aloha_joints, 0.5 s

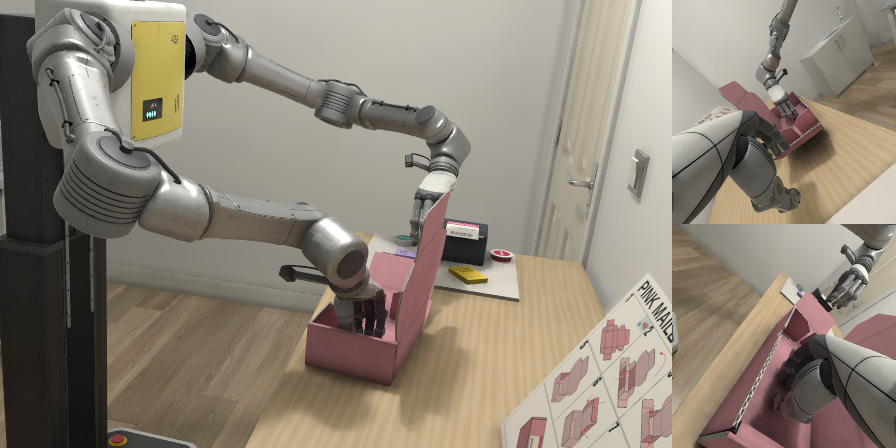R joints 46 59 -68 107 82 -37 -36, 592 -192 17, 15 2 -99, 14 99 4, 17, tips 17 39 131, 24 72 133, 7 72 134, -11 76 131. L joints 54 47 -50 87 110 -62 -62, 656 128 120, 4 -23 -97, 11 97 -23, 56, tips 12 -13 133, 25 -85 135, 6 -85 135, -11 -86 131. Torso joints 811. Base. Camera 752 -1255 559, -19 94 -30, 97 23 9
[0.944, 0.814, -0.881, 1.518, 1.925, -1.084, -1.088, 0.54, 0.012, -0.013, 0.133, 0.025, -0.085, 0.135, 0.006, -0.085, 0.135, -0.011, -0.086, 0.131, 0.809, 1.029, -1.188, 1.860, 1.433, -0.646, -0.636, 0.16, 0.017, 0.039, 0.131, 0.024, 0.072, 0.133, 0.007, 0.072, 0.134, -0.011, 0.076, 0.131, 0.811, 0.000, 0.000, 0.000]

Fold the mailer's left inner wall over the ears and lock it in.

[0.911, 0.788, -0.881, 1.464, 1.897, -1.070, -1.159, 0.34, 0.014, -0.030, 0.132, 0.024, -0.075, 0.134, 0.006, -0.079, 0.134, -0.011, -0.082, 0.131, 0.805, 1.021, -1.200, 1.843, 1.417, -0.650, -0.636, 0.41, 0.014, 0.019, 0.135, 0.025, 0.080, 0.137, 0.007, 0.076, 0.135, -0.011, 0.076, 0.131, 0.810, 0.000, 0.000, -0.001]
